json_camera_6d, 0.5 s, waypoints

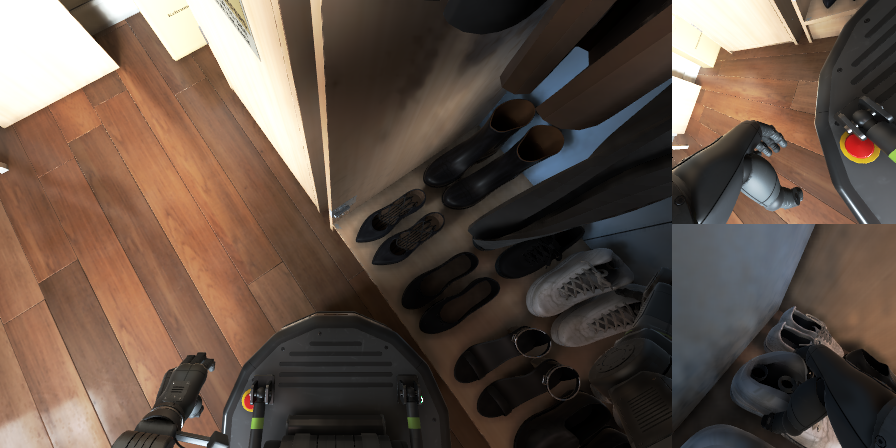R 745 209 730, 12 5 99, 61 79 -12, 75, tips 18 4 125, 21 93 125, 4 93 125, -13 93 121, -27 89 109. L -288 357 634, -12 54 84, -1 84 -54, 63, tips 15 -8 124, 21 -86 125, 4 -86 125, -13 -86 122, -27 -88 110. Base. Head 0 46. Camera 869, 0 -23 -97
{"right": {"position": [0.745, 0.209, 0.730], "rotation": [0.784, -0.617, -0.065, 0.608, 0.785, -0.118], "gripper": 0.075, "thumb": [0.018, 0.004, 0.125], "index": [0.021, 0.093, 0.125], "middle": [0.004, 0.093, 0.125], "ring": [-0.013, 0.093, 0.121], "little": [-0.027, 0.089, 0.109]}, "left": {"position": [-0.288, 0.357, 0.634], "rotation": [0.993, 0.071, 0.094, -0.009, 0.840, -0.542], "gripper": 0.063, "thumb": [0.015, -0.008, 0.124], "index": [0.021, -0.086, 0.125], "middle": [0.004, -0.086, 0.125], "ring": [-0.013, -0.086, 0.122], "little": [-0.027, -0.088, 0.110]}, "base": [0.000, 0.000, 0.000], "head": [-0.002, 0.804]}

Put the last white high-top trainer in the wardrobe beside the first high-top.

{"right": {"position": [0.743, 0.211, 0.731], "rotation": [0.786, -0.615, -0.062, 0.606, 0.787, -0.116], "gripper": 0.096, "thumb": [0.015, -0.015, 0.122], "index": [0.021, 0.106, 0.124], "middle": [0.004, 0.107, 0.125], "ring": [-0.013, 0.106, 0.122], "little": [-0.028, 0.104, 0.102]}, "left": {"position": [-0.288, 0.357, 0.634], "rotation": [0.993, 0.071, 0.095, -0.009, 0.841, -0.542], "gripper": 0.063, "thumb": [0.015, -0.008, 0.124], "index": [0.021, -0.086, 0.125], "middle": [0.004, -0.085, 0.125], "ring": [-0.013, -0.086, 0.122], "little": [-0.028, -0.090, 0.109]}, "base": [0.000, 0.000, 0.000], "head": [-0.002, 0.803]}
